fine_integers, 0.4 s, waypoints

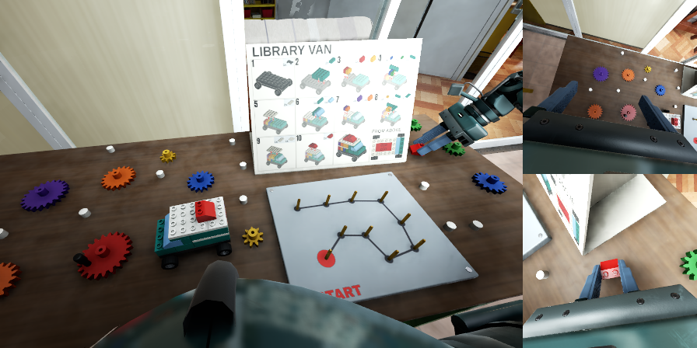R 496 -539 27, 21 49 -85, 92 -40 0, 30. L 369 401 340, 56 1 -83, 0 -100 -1, 110. Base. Head -10 46. Camera 109 -14 399, 69 -12 -72, -17 -99 0
49582,-53897,2693,-23063,-15112,-6622,3032,36876,40122,34020,-29929,19,-9224,11000,0,0,0,-1701,8004

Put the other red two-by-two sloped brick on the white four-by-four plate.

49283,-52271,12339,-22621,-15724,-6468,1932,36857,40143,34020,-29930,17,-9228,11000,-3,12,1,-1729,8004
